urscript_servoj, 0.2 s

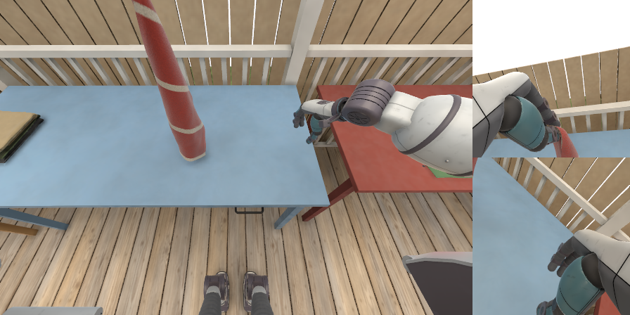R joints 58 69 -58 128 48 -61 42, 570 -253 993, 0 0 -100, 95 31 0, 60, tips 21 18 153, 30 98 154, 6 98 155. L joints 85 52 -30 128 57 -103 73, 616 222 1429, 34 -29 -90, -92 -29 -26, 0, tips 20 -46 154, 30 -62 155, 5 -61 154. Torso joints 540. Base. Head 0 58. Camera 135 0 1503, 53 0 -85, 0 -100 0
servoj([1.0176, 1.2110, -1.0193, 2.2323, 0.8306, -1.0607, 0.7414]) # right
rq_move(127) # right
set_thumb([0.021, 0.018, 0.153]) # right
set_index([0.030, 0.098, 0.154]) # right
set_middle([0.006, 0.098, 0.155]) # right
servoj([1.4838, 0.8995, -0.5229, 2.2292, 0.9891, -1.7905, 1.2749]) # left
rq_move(255) # left
set_thumb([0.020, -0.046, 0.154]) # left
set_index([0.030, -0.062, 0.155]) # left
set_middle([0.005, -0.061, 0.154]) # left
set_torso([0.540])
set_base([0.000, 0.000, 0.0000])
set_head([0.0009, 1.0123])

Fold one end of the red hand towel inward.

set_thumb([0.022, 0.018, 0.153]) # right
set_thumb([0.026, -0.083, 0.136]) # left
set_index([0.028, -0.036, 0.142]) # left
set_middle([0.007, -0.050, 0.148]) # left
set_base([0.000, 0.000, -0.0001])
set_head([0.0019, 1.0122])
